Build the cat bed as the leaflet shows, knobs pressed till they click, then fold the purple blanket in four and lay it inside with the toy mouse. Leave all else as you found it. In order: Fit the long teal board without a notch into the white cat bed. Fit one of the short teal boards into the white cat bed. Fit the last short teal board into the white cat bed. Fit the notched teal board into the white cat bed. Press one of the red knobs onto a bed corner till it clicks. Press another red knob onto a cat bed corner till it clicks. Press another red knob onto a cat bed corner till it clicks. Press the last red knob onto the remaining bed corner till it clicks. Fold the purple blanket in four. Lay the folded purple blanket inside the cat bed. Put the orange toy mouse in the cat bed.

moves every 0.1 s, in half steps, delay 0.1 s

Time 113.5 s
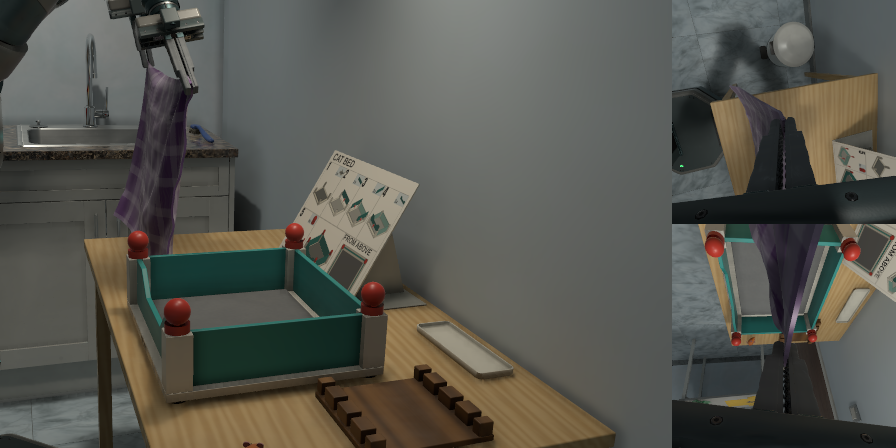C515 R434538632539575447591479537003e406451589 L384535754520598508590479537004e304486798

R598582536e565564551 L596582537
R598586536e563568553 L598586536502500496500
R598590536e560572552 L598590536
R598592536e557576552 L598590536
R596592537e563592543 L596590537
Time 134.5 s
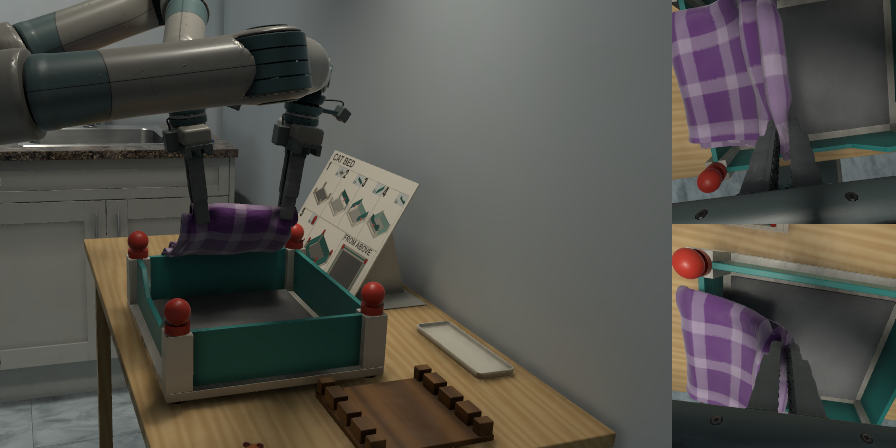C515 R481592598487599495538501408009e478515519 L445592584512599506538501407011e415491657

R532598413 L532598413
R532598413 L532600413
R532596413 L530598414
R531594416 L528594415e542578410
R530590417 L530590417e535574410
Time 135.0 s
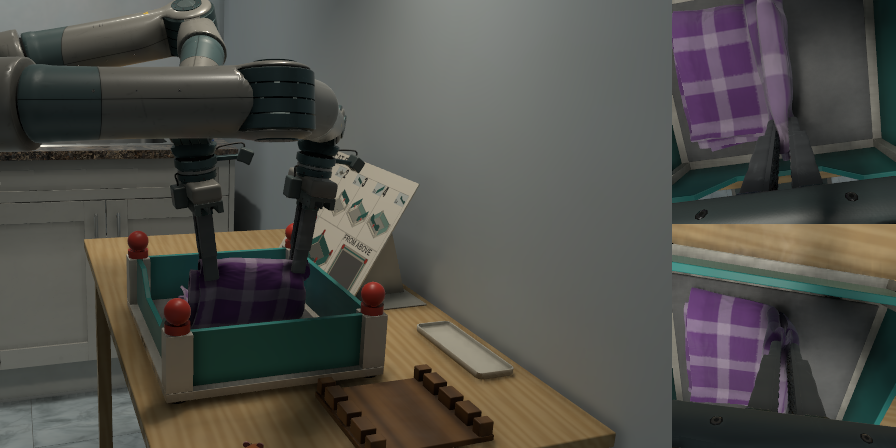C515 R488612581487599495538501408009e481526504 L452612566512599506538501408011e428506639

R529584420 L529584420
R527574427e498538451 L527574427
R523562437 L523560437
R516538458 L516540458
R507518477499500498517 L507520477499500498515
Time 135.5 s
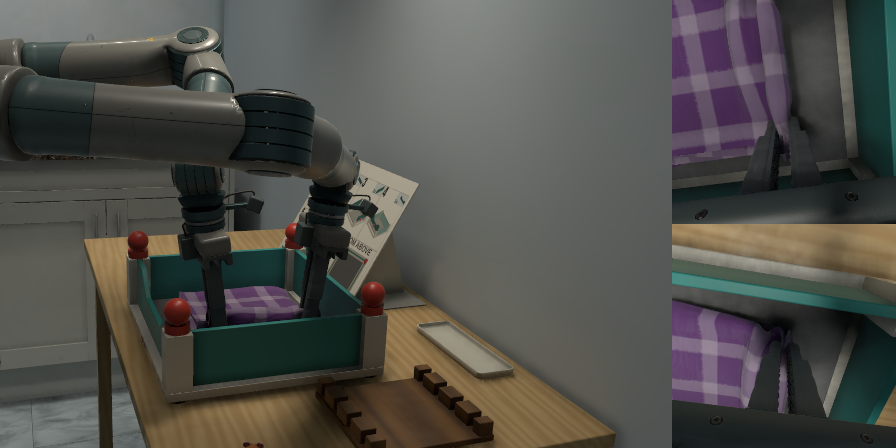C515 R494628566487599495538501408009e481535492 L458628552512599506538501408011e434520622

R501504489 L501506489
R501500494499500498535 L501498494499500498540
R499498496 L501496494499500498527
R499496496
R499496496 L499496496500500500500
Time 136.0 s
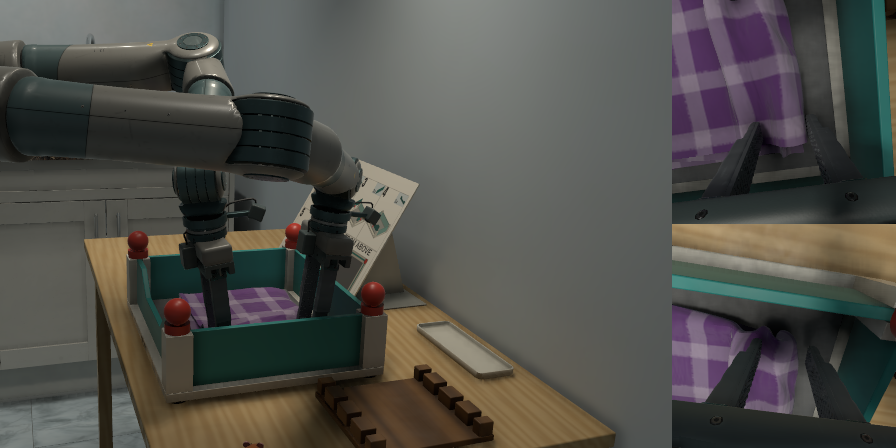C515 R495629564487599495538500408053e480536490 L459629549513599506538500408053e435522618

hold
hold
hold
hold
hold
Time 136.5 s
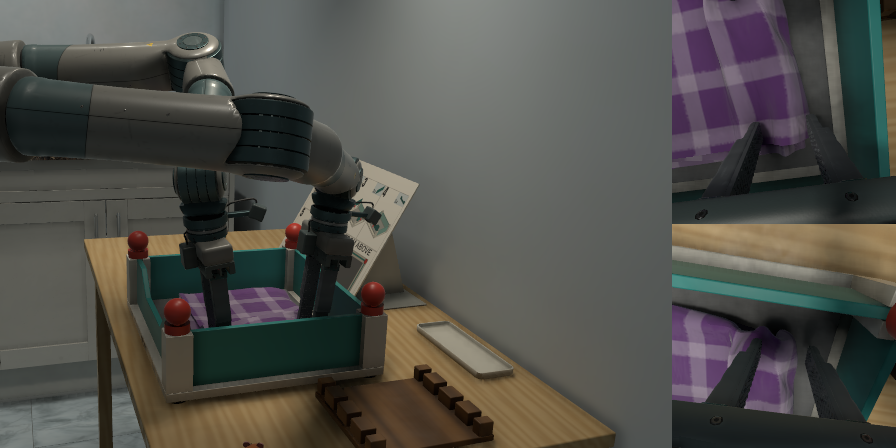C515 R496629563487599495538500408053e480536489 L459629548513599506538500408053e435522618

R497498502 L498498504
R496498505 L498498507
hold
hold
hold
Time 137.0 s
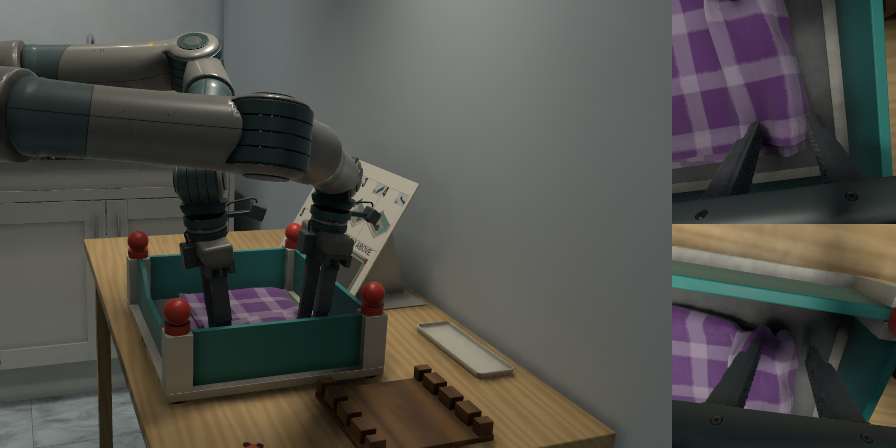C515 R496629564487599495538500408053e480536490 L459629549513599506538500408053e435522618

hold
hold
R500458507500500500503 L491456504500500500503
R504418512 L483414508
R505380514 L475380517
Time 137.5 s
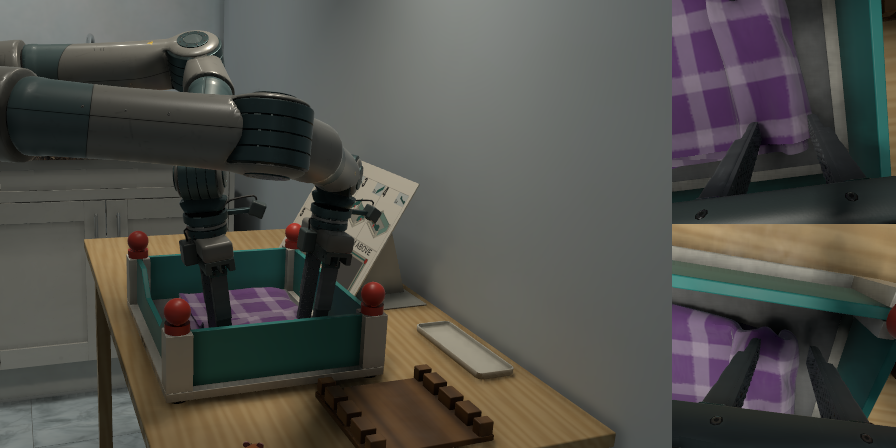C515 R496626564487599495538500408056e480536490 L459626549513599506538500407056e434522619

R502372503500498500500e496434495 L469372532500500500508
R494398469500484500500 L466392564
R486432433498470501500 L466420597500500500508
R478468399498458501500 L465448622e461454620
R474486381498454501500 L465464635500500500508e454464631
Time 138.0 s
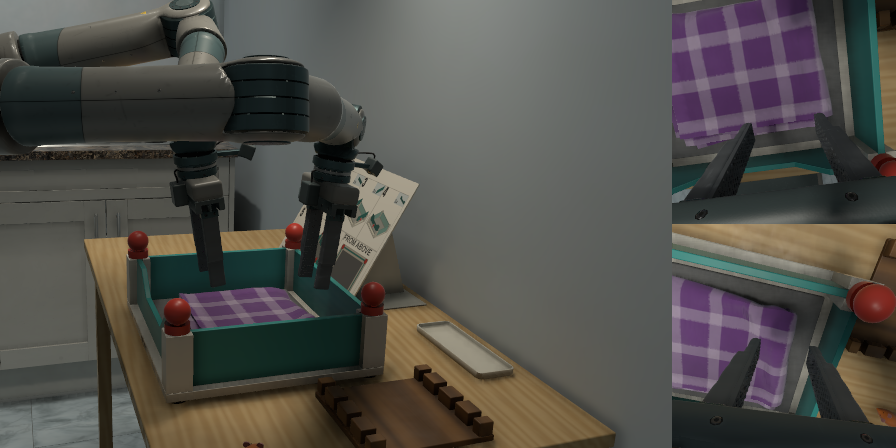C515 R496607559488599494547500412056e479524485 L453605560513599506538500407072e430506630

R470496372498452501500 L465472642e447472634
R469500370498450501500 L464476644501500502508e439478635
R467504369498450501500 L464476644e433482632
R467506369497450502500 L464476644501500502508e424484631
R469508368496452501500 L465476642e418488626
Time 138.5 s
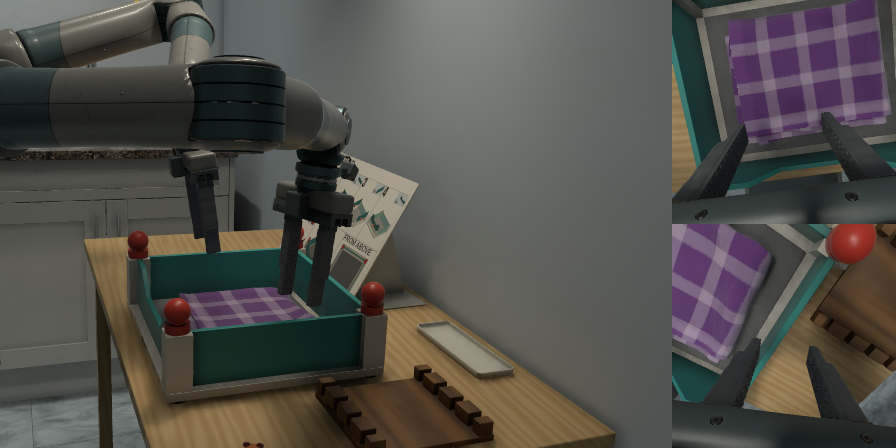C515 R491607533490599490574500432056e474524463 L447600588513599505538500407096e418499657

R470512369496452501497 L467476644501500502508e408490626
R470518372497452500500 L465476645e400494622
R471526373498450501500 L465476645501500502508e394498614
R472536378498450501500 L464476644e385502610
R472546381497450502500 L464476644500498500508e379506602
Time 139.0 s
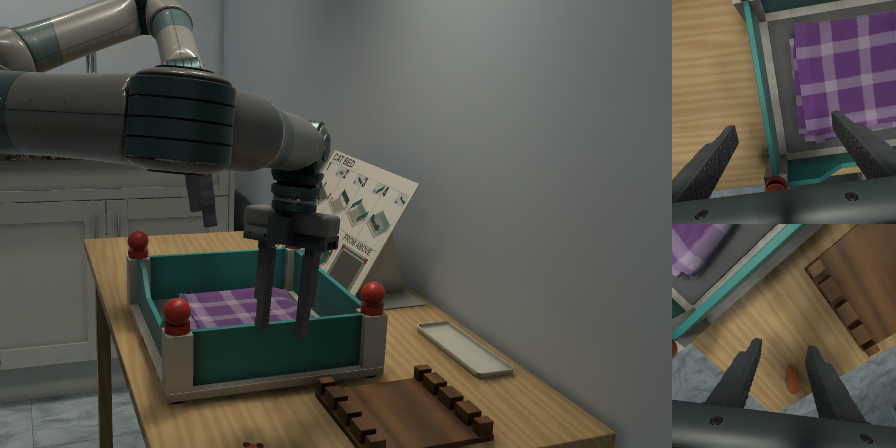C515 R486610507494599486592500461053e462526440 L440595617513599505537500407112e399497682

R472556385497452500500 L465476642e375510596
R473564389497452500500 L465476645500498500508e371516588
R475570391498452501500 L464476644e373518577
R477568397498454501500 L466476637503500500500
R483548425498466501500 L475484599
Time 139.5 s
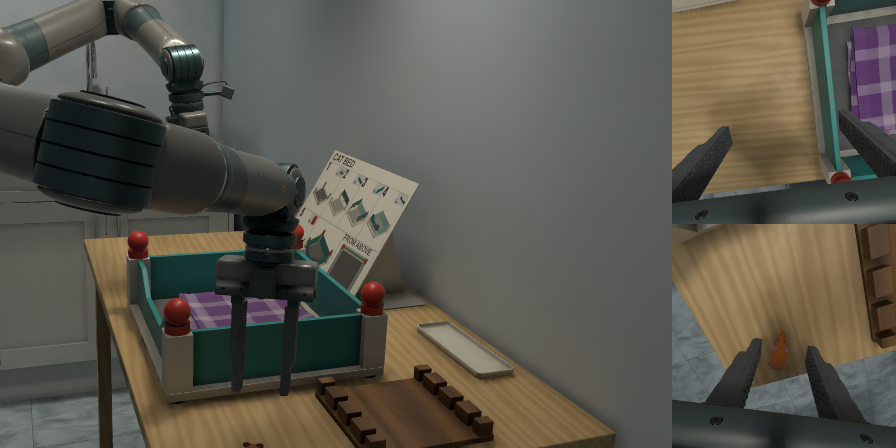C515 R481623484499599484600500494053e448532423 L433590645513599505538499408128e373499702

R487526457
L494496522
hold
hold
R498498501499500498500 L496498501500500500500
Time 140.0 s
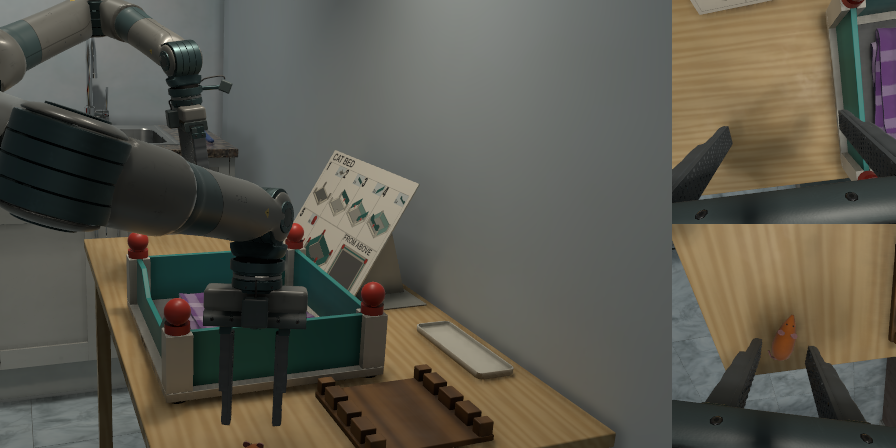C515 R480628477500599483600501506053e441535417 L431589655513599506538500407128e362501707

hold
hold
R500518493500514500500
R501538484499526498500
R500552480499526498500
